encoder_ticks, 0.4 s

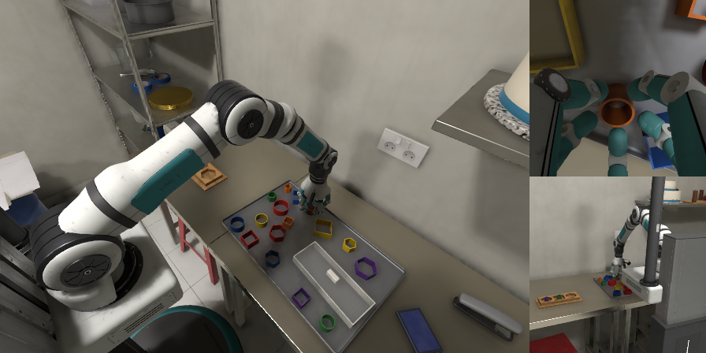R joints 3 60 74 0 46 -67, 703 -30 838, 0 0 -100, 43 90 0, 38, tips 0 -27 146, 26 -8 147, 16 22 147, -16 22 147, -26 -9 147. Torso joints 737. Base. Camera 140 -377 1595, 49 54 -69, 76 -65 3
2080,2732,2893,2049,2567,1280,38,0,-27,146,26,-8,147,16,22,147,-16,22,147,-26,-9,147,737,0,0,2048

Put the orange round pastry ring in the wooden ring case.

2080,2736,2893,2049,2563,1280,34,0,-25,147,22,-7,147,14,19,147,-14,19,147,-22,-8,147,737,0,0,2048
